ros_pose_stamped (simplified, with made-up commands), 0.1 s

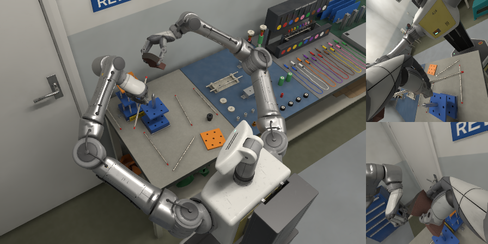R 673 -83 414, -41 71 -57, 86 51 0, 37, tips 13 19 135, 25 73 136, 7 71 136, -11 71 132. L 599 40 302, 13 -24 -96, 86 50 0, 0, tips 18 -42 123, 19 -59 124, 7 -48 69, -11 -46 62. Base. Camera -240 538 1362, 47 -42 -78, -65 -76 1
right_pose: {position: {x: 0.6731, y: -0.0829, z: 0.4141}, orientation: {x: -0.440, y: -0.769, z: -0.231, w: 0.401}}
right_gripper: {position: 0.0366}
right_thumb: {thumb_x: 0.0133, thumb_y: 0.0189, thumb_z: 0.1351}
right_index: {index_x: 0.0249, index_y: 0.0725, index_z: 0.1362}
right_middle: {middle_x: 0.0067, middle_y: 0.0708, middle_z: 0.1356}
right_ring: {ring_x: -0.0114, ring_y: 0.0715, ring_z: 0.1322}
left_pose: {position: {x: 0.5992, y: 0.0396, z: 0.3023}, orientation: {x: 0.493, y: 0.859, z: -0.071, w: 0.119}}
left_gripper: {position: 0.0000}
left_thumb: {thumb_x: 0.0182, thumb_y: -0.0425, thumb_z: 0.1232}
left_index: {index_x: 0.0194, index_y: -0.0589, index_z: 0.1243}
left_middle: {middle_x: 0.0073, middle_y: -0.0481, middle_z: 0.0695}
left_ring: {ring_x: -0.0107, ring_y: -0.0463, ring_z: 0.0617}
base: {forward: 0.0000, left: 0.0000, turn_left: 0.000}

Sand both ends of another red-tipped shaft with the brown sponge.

right_pose: {position: {x: 0.6676, y: -0.0757, z: 0.4132}, orientation: {x: -0.446, y: -0.773, z: -0.224, w: 0.391}}
right_gripper: {position: 0.0216}
right_thumb: {thumb_x: 0.0147, thumb_y: 0.0282, thumb_z: 0.1347}
right_index: {index_x: 0.0246, index_y: 0.0694, index_z: 0.1352}
right_middle: {middle_x: 0.0066, middle_y: 0.0678, middle_z: 0.1346}
right_ring: {ring_x: -0.0113, ring_y: 0.0687, ring_z: 0.1316}
left_pose: {position: {x: 0.5991, y: 0.0397, z: 0.3025}, orientation: {x: 0.493, y: 0.859, z: -0.071, w: 0.119}}
left_gripper: {position: 0.0001}
left_thumb: {thumb_x: 0.0222, thumb_y: -0.0705, thumb_z: 0.1067}
left_index: {index_x: 0.0250, index_y: -0.0335, index_z: 0.1059}
left_middle: {middle_x: 0.0072, middle_y: -0.0481, middle_z: 0.0689}
left_ring: {ring_x: -0.0107, ring_y: -0.0463, ring_z: 0.0607}
